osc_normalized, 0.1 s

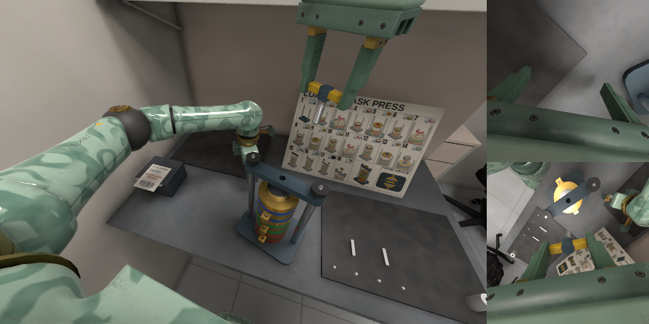R 410 21 425, 1 -1 -100, 50 87 0, 55. L 542 193 63, 0 2 -100, -83 -55 -1, 110. Base. Camera 133 32 538, 64 27 -72, 39 -92 0

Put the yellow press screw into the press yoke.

[-0.038, 0.040, -0.098, 0.003, 0.004, 0.115, 0.17, 0.000, 0.000, 0.000, 0.000, 0.000, 0.000, -1.00, 0.000, 0.000, 0.000]
